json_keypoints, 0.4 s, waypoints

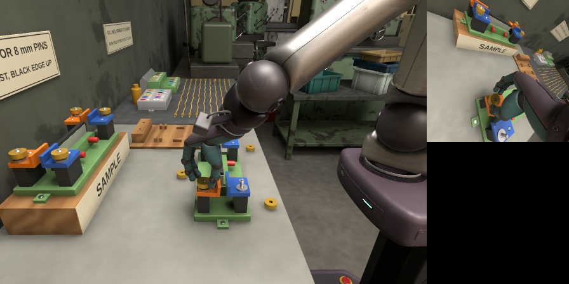R 510 75 102, -1 0 -100, 73 -69 -1, 32, tips 15 24 124, 24 70 126, 6 71 126, -10 40 62, -22 40 56. Base. Camera 502 531 408, -3 -90 -44, -100 2 1
{"arm": {"points": [510.6, 74.5, 221.7, 490.8, 92.5, 101.9, 528.2, 57.0, 101.5], "thumb": [15.1, 23.7, 124.4], "index": [23.8, 70.0, 125.5], "middle": [6.4, 70.6, 125.7], "ring": [-9.8, 40.4, 62.3], "little": [-21.6, 40.0, 55.7]}, "base": [0.0, 0.0, 0.000]}

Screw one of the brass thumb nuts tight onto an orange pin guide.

{"arm": {"points": [507.8, 76.1, 222.0, 481.9, 79.0, 102.1, 533.3, 73.5, 102.0], "thumb": [15.2, 23.9, 124.3], "index": [23.7, 70.7, 125.5], "middle": [6.5, 70.5, 125.7], "ring": [-9.8, 40.3, 65.3], "little": [-21.7, 39.7, 58.0]}, "base": [-0.1, 0.1, 0.000]}
